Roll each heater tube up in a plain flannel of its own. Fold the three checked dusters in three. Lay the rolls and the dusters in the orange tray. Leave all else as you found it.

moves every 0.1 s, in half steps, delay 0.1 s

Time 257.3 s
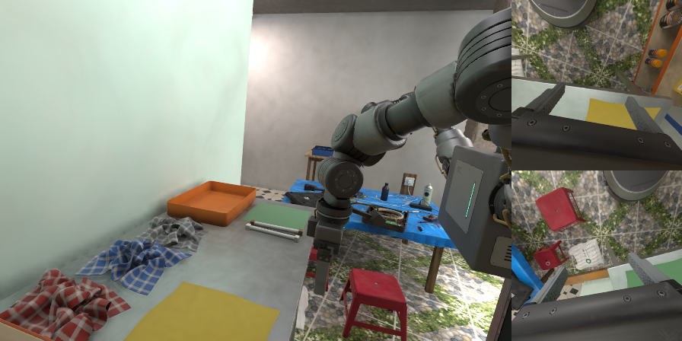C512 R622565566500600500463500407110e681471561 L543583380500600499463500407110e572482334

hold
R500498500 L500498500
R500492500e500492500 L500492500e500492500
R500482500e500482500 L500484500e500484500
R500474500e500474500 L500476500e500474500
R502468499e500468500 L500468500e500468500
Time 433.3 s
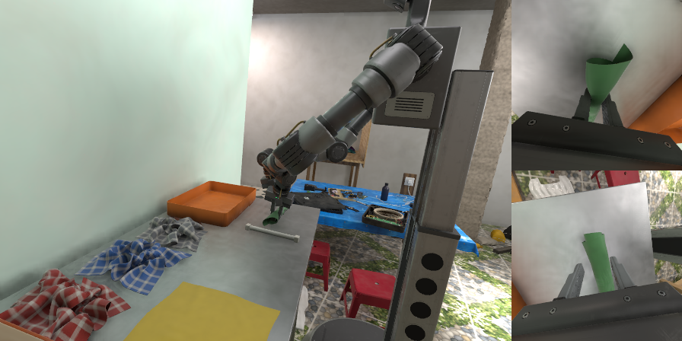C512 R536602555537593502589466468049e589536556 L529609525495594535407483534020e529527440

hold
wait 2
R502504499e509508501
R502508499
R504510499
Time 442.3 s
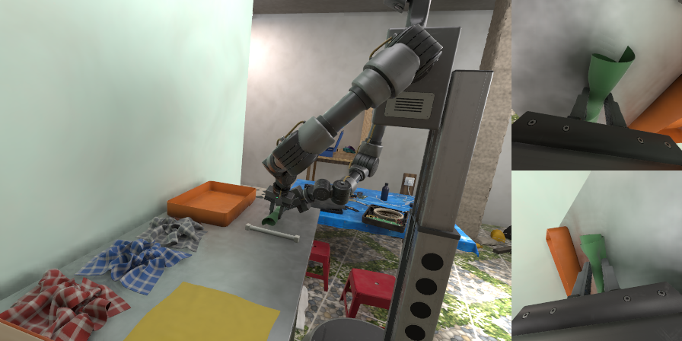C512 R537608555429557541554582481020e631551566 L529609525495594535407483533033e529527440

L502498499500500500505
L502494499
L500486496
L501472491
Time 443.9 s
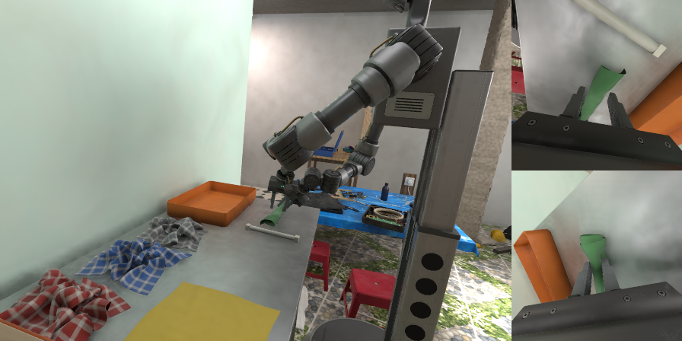C512 R537609555453582532578556472019e626550568 L529596513493598519401491508042e524522440

R502504499490500474500 L498494473484466492500e470462534
R502506499490500474500 L498496473484464492500e471460531
R500506500491500473500 L497496475486464493500e476462525
R502508499491500473500 L497496475488466492500e479468517
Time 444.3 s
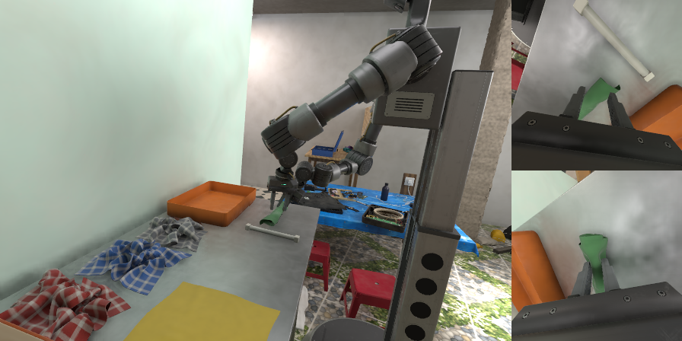C512 R537609555467591526586540469020e623550567 L529595508495600508401496487042e520516445

R500508500491500471500 L495498476491468493500e481474507
R500508500490500470500 L495500476495470493500e484478498
R500508500488500470500 L494500479497470493500e485478489
R502506499490500474500 L494500479498468494500e486480486
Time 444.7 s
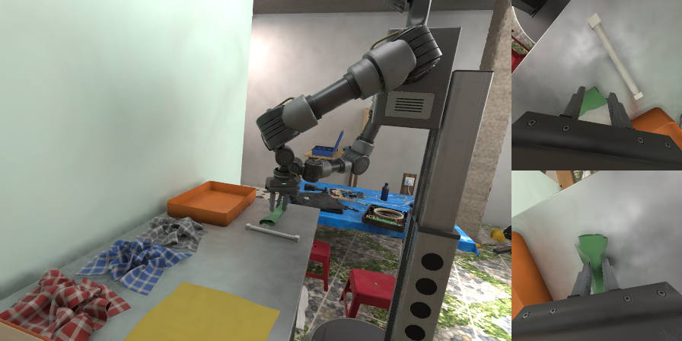C512 R537610555489598519593517467020e614548560 L528594502500600501408500461042e515509445

R502506499493500483500 L493504477499468496500e486482482
R502506499497500493500 L493506477501466497500e487484479
R502504499 L493508477500464500500e487484479
L495510476500462500500e494492479
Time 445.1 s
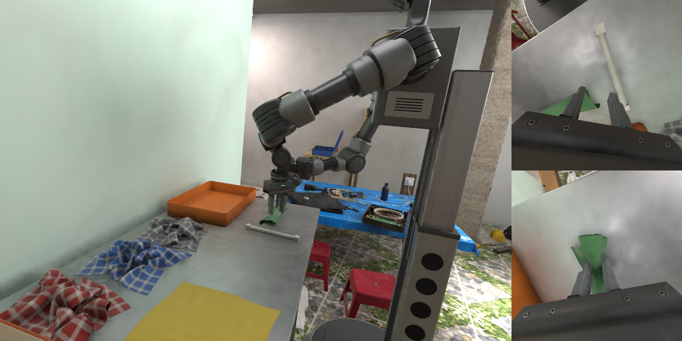C512 R537610555499599514594506466020e611547559 L526595497502600501420502439042e512505442

R501504502502500499500 L492512475500462500500e498500475
L493512477500462500500
L493512477500464500500
L494512479498466501500
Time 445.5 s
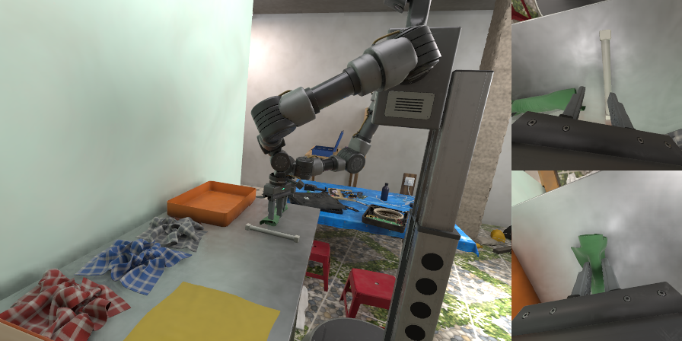C512 R537610555500599515594505466020e611547559 L525598492502600501440502420042e512506436

L495510483498470501500
L495508487499476503500
L496508489501482502500
L499506492500486500500
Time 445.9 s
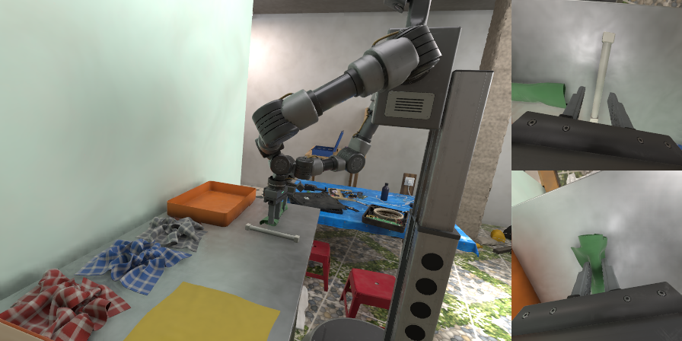C512 R537610555500599515594505466020e611547559 L524599489500600500457500410042e513508434

hold
L499500498
L498500501500500500500
hold
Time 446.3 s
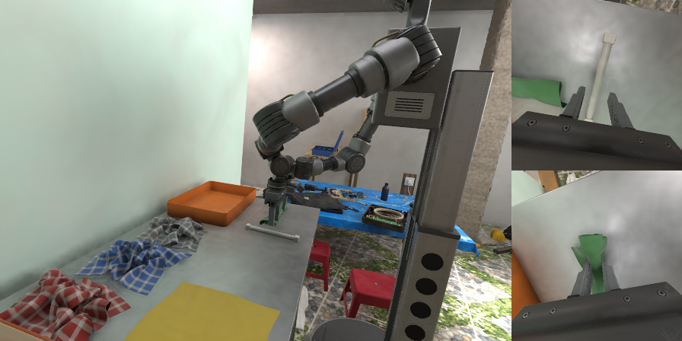C512 R537610555500599515594505466020e611547559 L523600488500600500462500407042e514508432

L500500500
hold
hold
R500504500500500500511
hold
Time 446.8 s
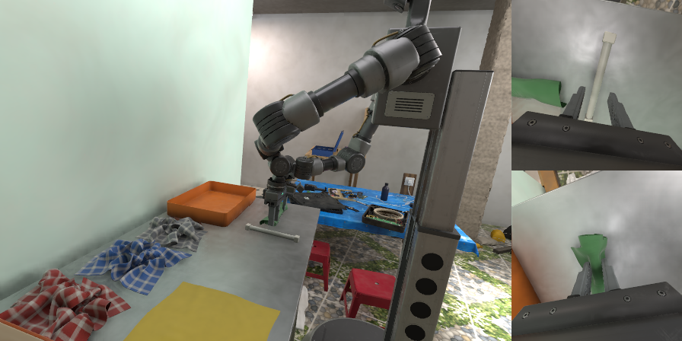C512 R537610555500599515594505466020e611547559 L523600488501600500463500407042e514508432

hold
hold
hold
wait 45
R501500502500500500515
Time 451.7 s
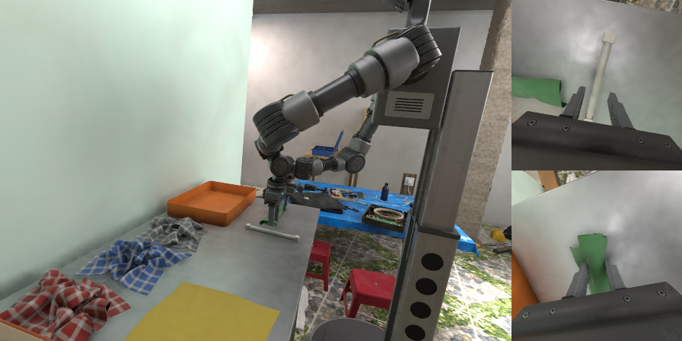C512 R537611555500599515594505466031e611547558 L523600488501600500462500407042e514508432

hold
R502500499
hold
R500496500
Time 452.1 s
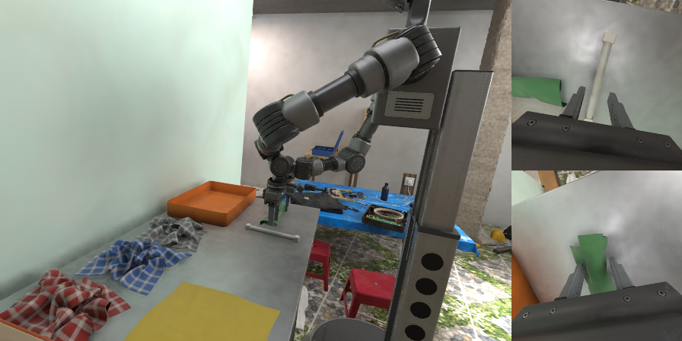C512 R537611555500599515594505466046e611547558 L523600488501600500462500407042e514508432

R500488500
R500478500
R502466499
R503456501
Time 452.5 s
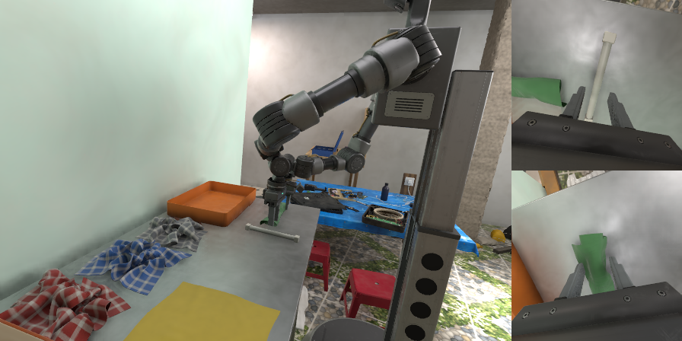C512 R537607555500599515594505466046e611547560 L523600488501600500462500407042e514508432

R505454502
R509450507500500504500
R520444518500500511500
R535436529499498518500
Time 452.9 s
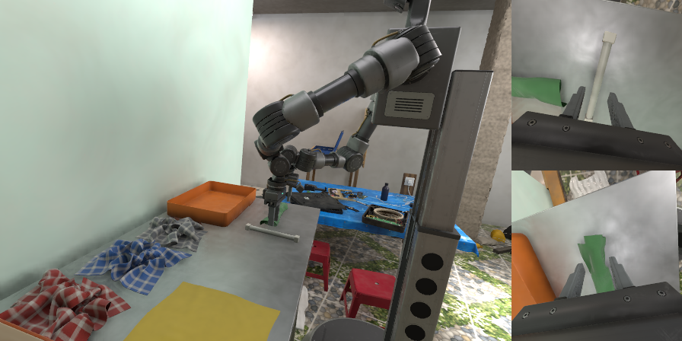C512 R539595556496599515594509467046e613547570 L523600488501600500462500407042e514508432

R548432539499498524500
R555434545498498527500e575494584
R554436547498498527500
R547446541499498524504
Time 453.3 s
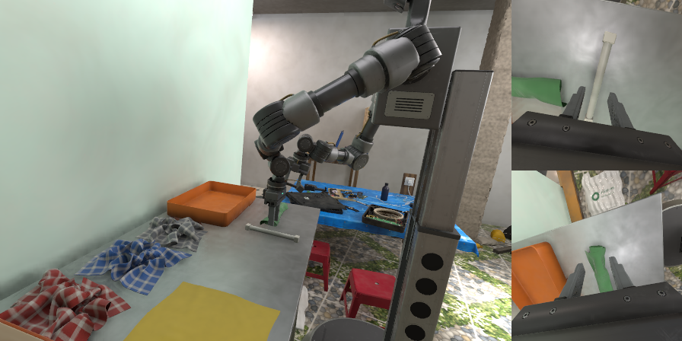C512 R550581565477596513591526468046e628546587 L523600488501600500462500407042e514508432

R532462530499498518500
R518478519500498511500
R509490507
hold
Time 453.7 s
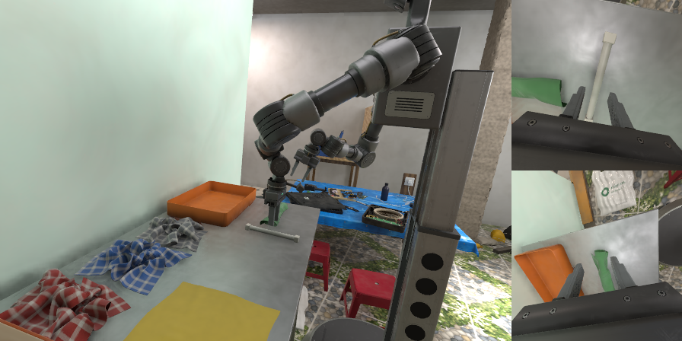C512 R555575570468594513589534469050e637544593 L523600488501600500462500407042e514508432

R498500501500500500500
hold
hold
R502500499
hold
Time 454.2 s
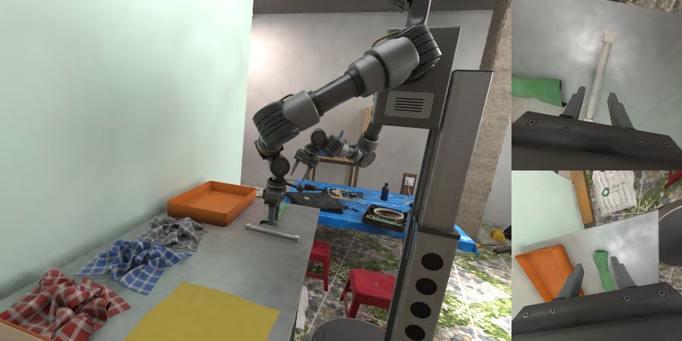C512 R554575570468594513589534469050e636544593 L523600488501600500462500407042e514508432

hold
hold
L501500502500502500500
R500500500 L500498506501504502504
L500496511503508501500
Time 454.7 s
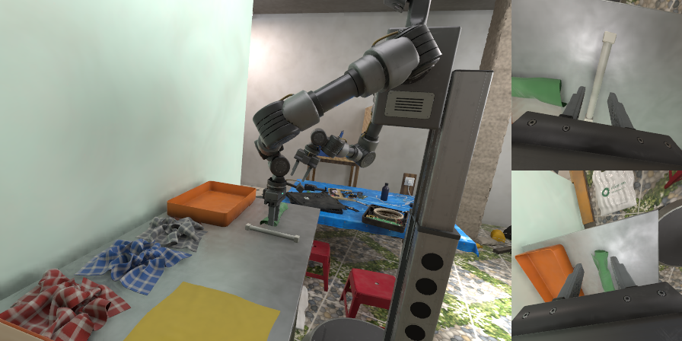C512 R555575570468594513589534469050e637544593 L523600488500600500462500408042e514508433

L502496514503514503500
L501496519503518503500
L500496522503522503503
L502494525506526504500
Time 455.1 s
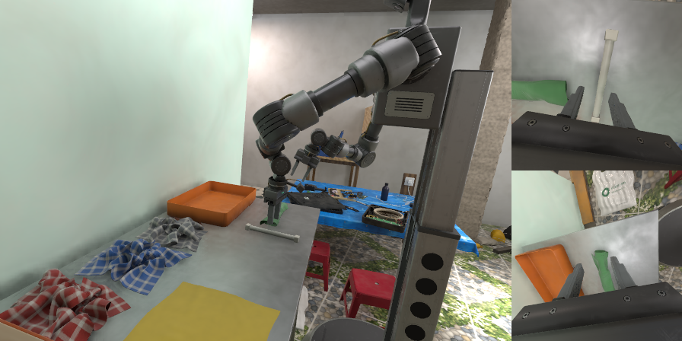C512 R555575570468594513589534469050e637544593 L523599492499600503452502412049e513508435

L502494527506528504500
L502492532507530506500
L500492532507532506504
L501492534509536505500e493488514
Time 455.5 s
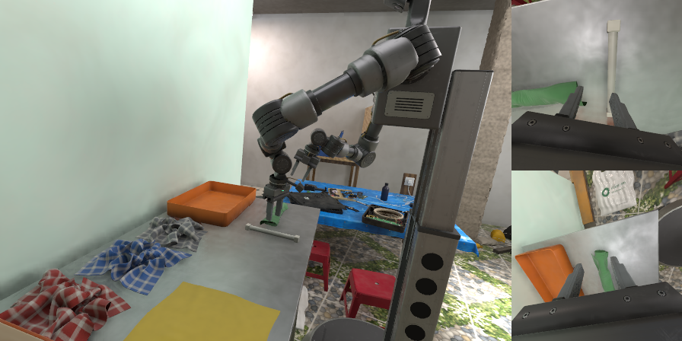C512 R555575570468594513589534469050e637544593 L524598498496600508434503425053e513507437

L501492534509536505500
L503492535507536506500
L503494535507536506504
L503494535507536508500
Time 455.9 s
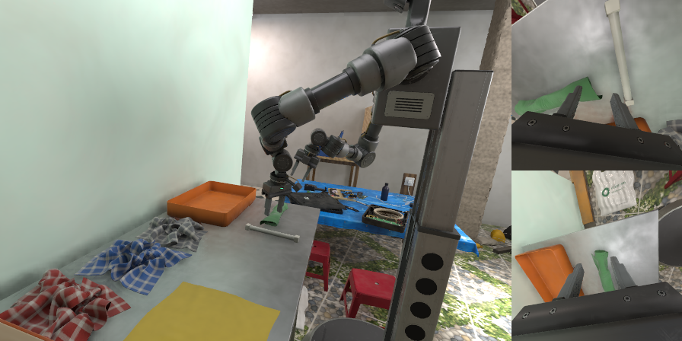C512 R554575570468594513589534469050e636545593 L524597504495599513418504442053e512505440

L505494535507536508500
L505494533507536508500
L505496528507534506503
L504498526507532506500
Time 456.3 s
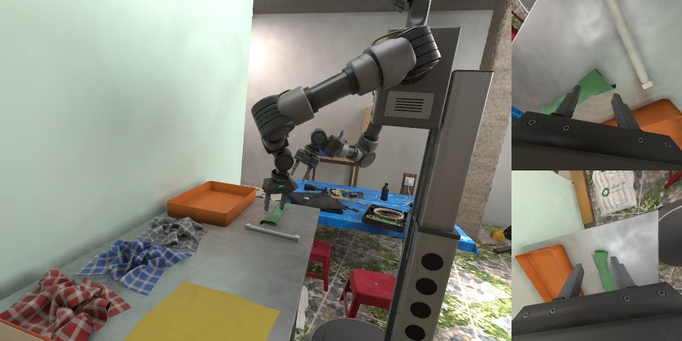C512 R555575570468594513589534469050e636544593 L525596512494598520406501466057e512504443

L505498524506530509500
L505500524506530510500e497492514
L508504525506530510500
L510508524505532513500
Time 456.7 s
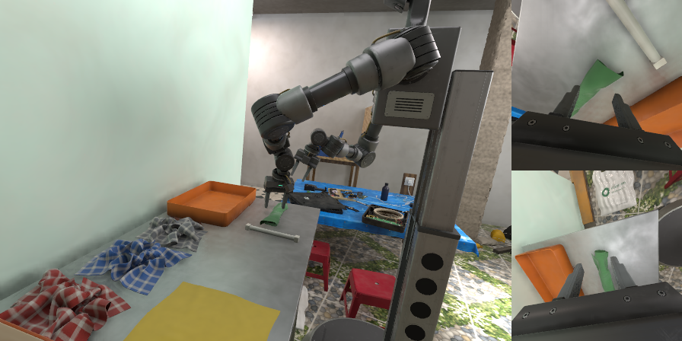C512 R555575570468594513589534469050e636545593 L526595518494596526400496492060e511503446

L509510522506534515500
L509510522506534515500
L507512523506530515506
L508514520505528513500
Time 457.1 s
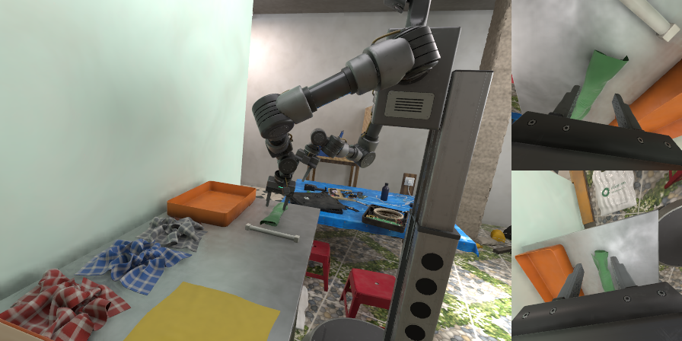C512 R555575570468594513589534469050e636545593 L528598523491594532402485516060e512504449

L507516517504524511500
L505516513504518509500
L502514510503512507500
L500516504501508504500
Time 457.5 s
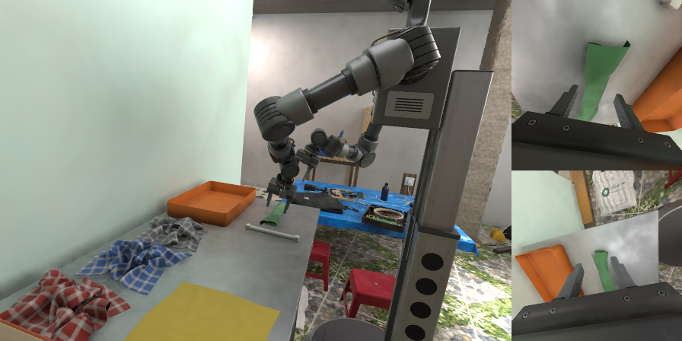C512 R555575570468594513589534469050e636545593 L529601526489593536407478530066e513505450

L496518501
L496520501
L496522501e505506507
L494522502
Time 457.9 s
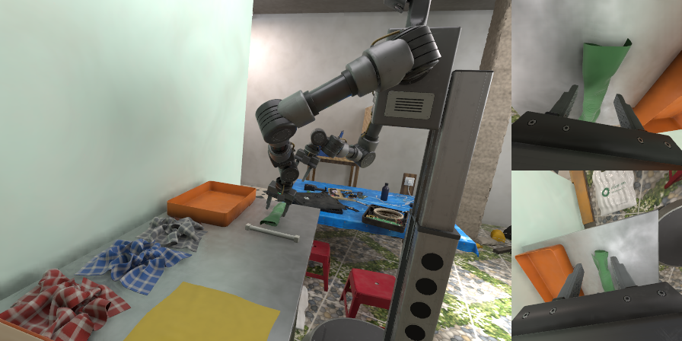C512 R555575570468594513589534469050e636545593 L528605527489592537409476533066e515508451

L494518502
L496514501
L497510499500500500497
L497508499500500500497
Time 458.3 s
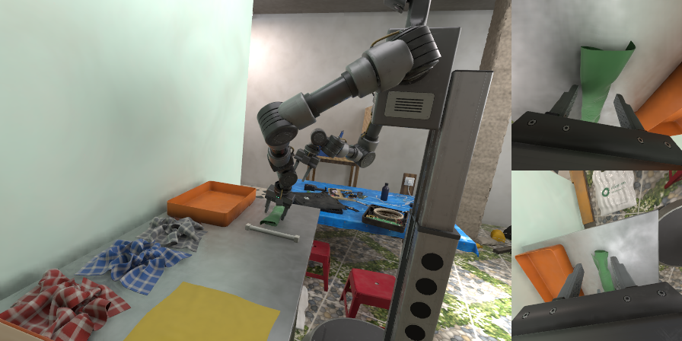C512 R555575570468594513589534469050e636545593 L527609527489592537409476533066e516509452

L500506500500500500497
L501504502500500500497
L500502500500500500497
L498502501500500500497
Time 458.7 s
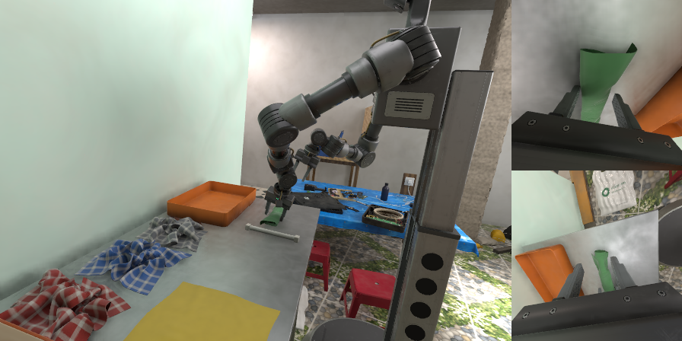C512 R555575570468594513589534469050e636545593 L527610527489592537409476533058e516510452

L498504501500500500497
hold
L500502500501500502497
hold
